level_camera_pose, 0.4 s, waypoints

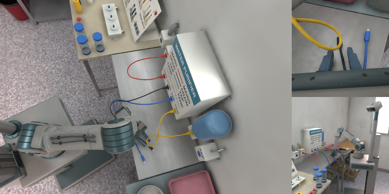R 102 1012 80, 60 54 -60, -71 2 -70, 30. Base. Camera 1033, 9 94 33, 99 -10 0
R525753270560554440429502430030 B500500500

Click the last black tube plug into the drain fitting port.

R532755263560553440429501430030
